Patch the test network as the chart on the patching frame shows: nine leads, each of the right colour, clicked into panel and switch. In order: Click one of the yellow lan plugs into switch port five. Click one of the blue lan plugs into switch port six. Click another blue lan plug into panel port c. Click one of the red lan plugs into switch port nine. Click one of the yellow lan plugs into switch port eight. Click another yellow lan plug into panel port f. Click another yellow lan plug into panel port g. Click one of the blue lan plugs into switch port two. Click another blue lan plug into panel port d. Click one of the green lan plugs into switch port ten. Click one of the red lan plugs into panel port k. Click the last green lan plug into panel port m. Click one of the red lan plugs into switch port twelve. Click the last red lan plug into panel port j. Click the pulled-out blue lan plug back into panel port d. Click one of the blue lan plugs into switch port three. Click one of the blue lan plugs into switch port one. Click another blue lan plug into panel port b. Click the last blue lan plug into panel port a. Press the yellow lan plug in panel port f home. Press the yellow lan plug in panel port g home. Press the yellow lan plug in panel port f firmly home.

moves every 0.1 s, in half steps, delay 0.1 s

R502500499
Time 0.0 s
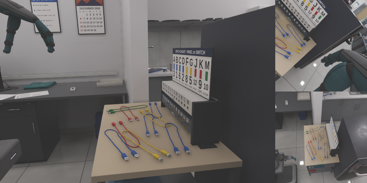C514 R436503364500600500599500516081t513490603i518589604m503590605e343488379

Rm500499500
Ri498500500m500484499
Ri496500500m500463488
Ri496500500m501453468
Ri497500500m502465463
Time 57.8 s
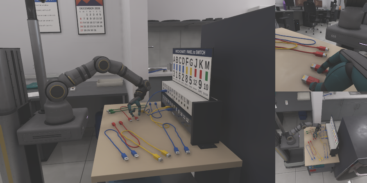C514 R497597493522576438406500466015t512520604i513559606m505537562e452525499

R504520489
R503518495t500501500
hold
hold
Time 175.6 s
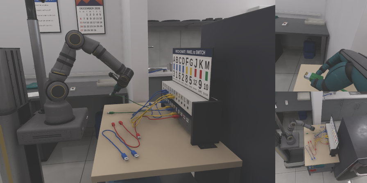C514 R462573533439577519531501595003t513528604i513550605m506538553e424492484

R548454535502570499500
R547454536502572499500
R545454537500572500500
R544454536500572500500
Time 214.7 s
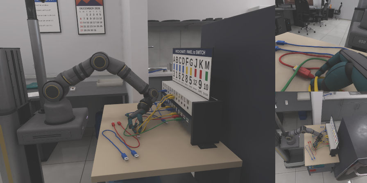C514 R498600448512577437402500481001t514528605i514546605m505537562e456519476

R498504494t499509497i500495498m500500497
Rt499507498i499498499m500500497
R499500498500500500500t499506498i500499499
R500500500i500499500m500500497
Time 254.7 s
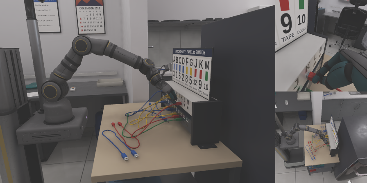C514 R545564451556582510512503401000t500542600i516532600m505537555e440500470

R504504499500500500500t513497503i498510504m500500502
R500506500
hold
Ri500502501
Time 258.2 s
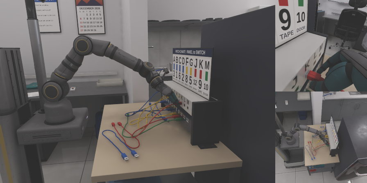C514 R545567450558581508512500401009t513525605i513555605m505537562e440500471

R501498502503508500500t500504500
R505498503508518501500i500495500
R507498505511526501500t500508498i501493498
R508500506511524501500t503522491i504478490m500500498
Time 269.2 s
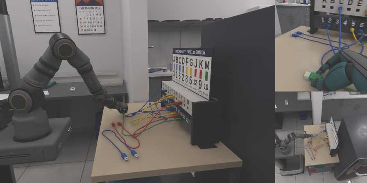C514 R476596509500578563600500500003t512528605i513551606m506537556e428501435

R470446489500510500500
R480448486500510500500
R485452486501510502500
R490462488501508502500
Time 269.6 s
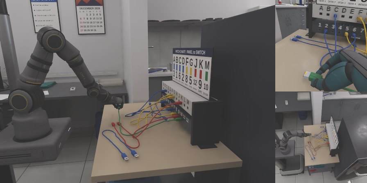C514 R471588508503578563600500495004t512528605i513551606m506538554e418494436

R494472490500506500500
R498482494500504500500
hold
hold
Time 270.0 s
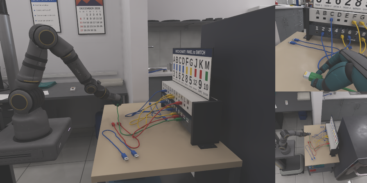C514 R470584507505578563600500492004t512528605i513551606m506538554e410490436

hold
hold
R510488487500506500500
R522474473500514500500
R538454452500526500500
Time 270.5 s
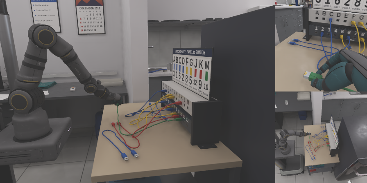C514 R471583506506578563600500490004t512528605i513551606m506538554e409490436

R552436434500534500500
R563424420500542500500
R570420413500546500500t501509497
R575424406500550500500t502510497i502490497m500500499
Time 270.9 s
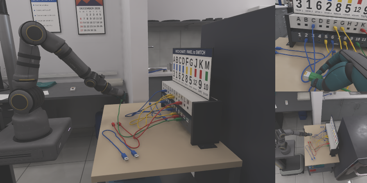C514 R479574496517578560596500472004t512528605i513551606m506538554e400488436

R578432404500552500500t502512496i502489496
R581444398500554500500t501513496i502487495
R583456394498556501500t501508497i501492497m500500499
R585462393498558501500t501507498i501493498
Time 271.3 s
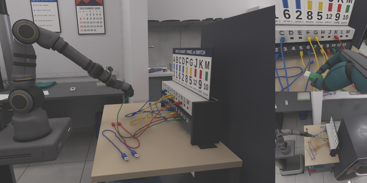C514 R492563480534578553585500447003t513529605i513551605m506538553e395487435

R586466392498558501500m500500501
R586466392500558500500t500509497i501491497m500500501
R586470392500558500500t501511497i502489497
R589478392500558500500t501512496i502488496m500500499
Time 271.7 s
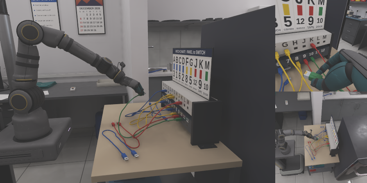C514 R506558463548578540564500423003t513529604i513551605m506538554e400487434

R590488393498558501500t501513496i502486495
R593500393498556501500t501515495i502485494
R596512397498554501500i503485494
R598526405498550501500
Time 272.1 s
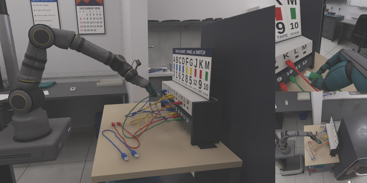C514 R520556446557579524538500407003t513529604i513550605m506538553e412491433

R598536418498544501500
R591542440497534500500
R581544462497522500500
R562540483499512498500
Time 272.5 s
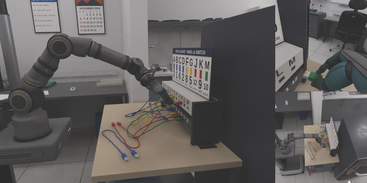C514 R537562432560580508514500401003t512529604i514550605m506538553e431503432

R544532493
R526520499
hold
R506502500t502511497i500490497
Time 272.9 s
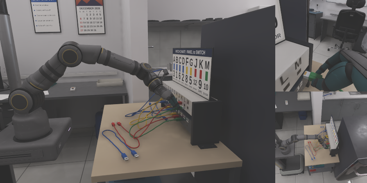C514 R542566432560580507512500401003t512529604i514550605m506538553e437509433

Rt502508498i500494498
Rm500500501
Rt501508498i501493498
hold
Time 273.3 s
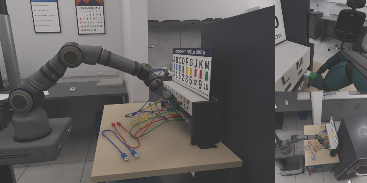C514 R543566432560579507512500401004t513529605i513551606m506538553e437509433

hold
hold
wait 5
R502500499500500503500
R504500499498500507500
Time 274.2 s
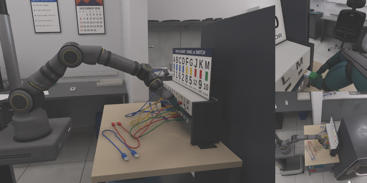C514 R543566432560579507512500401003t513529605i513551606m506538553e437509433

R507500499497500508500
R508500501495500510500
R510500502
R510500502498502504500
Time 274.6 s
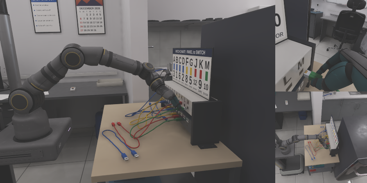C514 R544567432556582505512498401003t513529605i513551606m506538553e439511433

R511500501
R513498500
R511500501501502502500
R510498502503504500500t499507498
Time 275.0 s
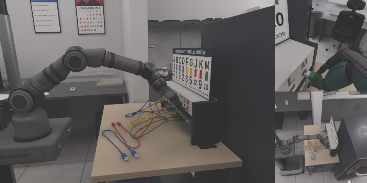C514 R545567432556583504511498401003t513529605i513551606m506538553e440513434

R508500503506506500500t500508497i502491497
R510500502506508500500t501510497i502489497
R510500502507508499500t502511496i502488496
R510502502506508500500t503513496i502487495m500500499
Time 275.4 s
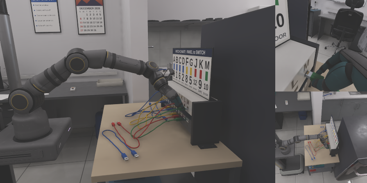C514 R546567433555583505507501400003t511529604i513551606m506538554e442516435

R510500502504508499500t504514495i502485494
R513500502503506500500t504515495
R502502499500500500500t505515495
hold
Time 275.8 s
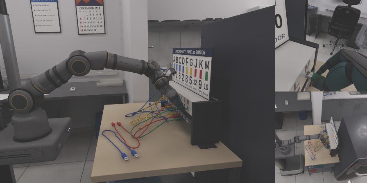C514 R547566433556583504503503400003t510529604i513551605m506538553e443518435

hold
hold
hold
hold
R499500498502502499500
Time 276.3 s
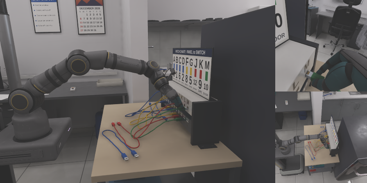C514 R546567433555583504505502400003t511529604i513551605m506538553e443517435

R493500498500500500500
R489500496496494498500
R488500495492486499500t504513496i502487496
Rt503509498i501492498
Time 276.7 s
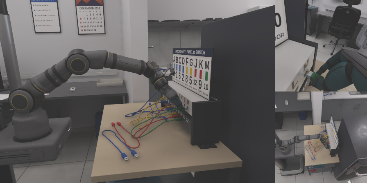C514 R546567433556583504505502400003t512529604i513551605m506538553e442516435

R497498497494492500500t502507498i501493498
Rm500500501
hold
hold
